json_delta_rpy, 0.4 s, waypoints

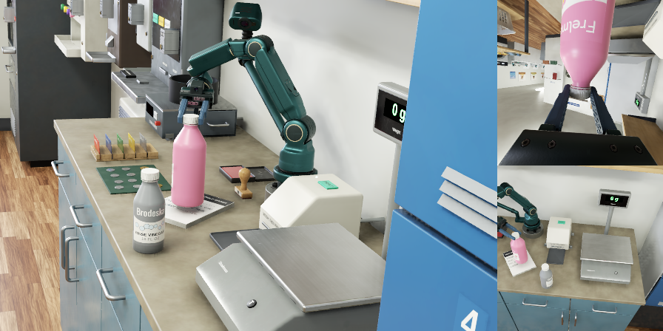R 285 -2 242, 39 89 -22, -92 40 -1, 37. Camera 798 1643 680, -36 -88 -30, -93 36 6

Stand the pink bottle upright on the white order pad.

{"arm": {"position": {"x": -3.2, "y": -18.5, "z": -17.8}, "rotation": {"roll": 0.5, "pitch": 0.2, "yaw": -0.5}, "grip": 0.34}}
